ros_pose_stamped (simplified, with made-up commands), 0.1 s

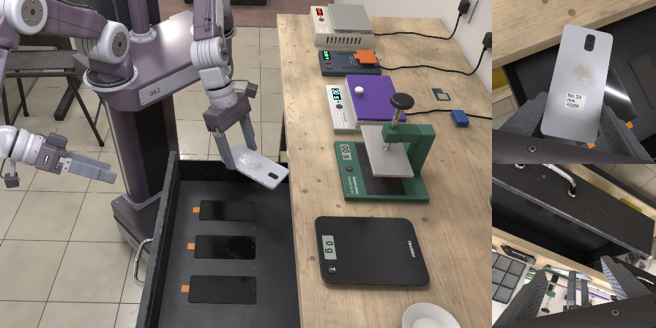R 357 -389 245, 51 68 -53, -84 25 -49, 77. L 486 -101 202, 35 5 -94, 14 -99 0, 75. Camera 1041 -651 946, -50 51 -70, 70 71 2
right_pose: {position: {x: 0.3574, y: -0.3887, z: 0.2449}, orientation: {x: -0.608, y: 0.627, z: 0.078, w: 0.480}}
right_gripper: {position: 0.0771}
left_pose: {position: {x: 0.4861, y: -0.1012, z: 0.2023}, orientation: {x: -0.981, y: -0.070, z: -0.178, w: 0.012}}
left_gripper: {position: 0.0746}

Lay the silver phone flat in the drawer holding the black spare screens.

right_pose: {position: {x: 0.3669, y: -0.3939, z: 0.2269}, orientation: {x: -0.667, y: 0.603, z: 0.046, w: 0.436}}
right_gripper: {position: 0.0691}
left_pose: {position: {x: 0.4792, y: -0.1187, z: 0.1843}, orientation: {x: -0.971, y: -0.156, z: -0.179, w: 0.025}}
left_gripper: {position: 0.0650}
